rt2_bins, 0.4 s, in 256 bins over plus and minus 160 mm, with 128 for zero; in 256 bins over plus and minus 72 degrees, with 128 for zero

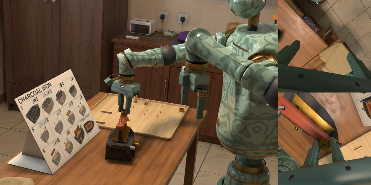R 532 -18 942, 1 1 -100, 78 -62 0, 25. L 315 363 1117, -1 -1 -100, -30 96 -1, 110. Base. Camera 499 1715 1635, -1 -94 -33, -100 -1 6

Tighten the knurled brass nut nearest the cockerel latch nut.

0 128 129 128 128 129 50 227 128 128 128 128 128 128 0 128 128 128
